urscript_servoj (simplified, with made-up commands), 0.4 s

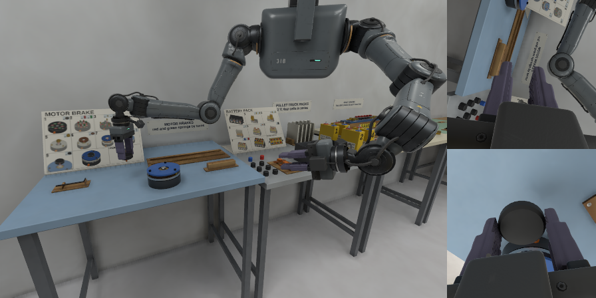R joints 14 18 58 81 -10 -103 34, 323 -680 953, 1 0 -100, -100 -10 -1, 51. L joints 58 13 -75 49 -69 47 94, 467 -60 1024, -41 -88 -26, -11 -23 97, 23. Torso joints 567. Base. Camera 1048 -126 1238, -93 -18 -31, -19 98 0
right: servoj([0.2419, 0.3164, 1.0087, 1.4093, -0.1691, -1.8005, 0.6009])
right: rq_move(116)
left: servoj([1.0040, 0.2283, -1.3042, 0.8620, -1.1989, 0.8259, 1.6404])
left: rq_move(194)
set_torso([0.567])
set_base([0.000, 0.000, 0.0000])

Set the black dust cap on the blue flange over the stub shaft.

right: servoj([0.1323, 0.1035, 0.9257, 1.7154, -0.1342, -1.8797, 0.6735])
right: rq_move(152)
left: servoj([1.0027, 0.2293, -1.3023, 0.8642, -1.1984, 0.8239, 1.6412])
set_base([0.000, 0.000, 0.0003])
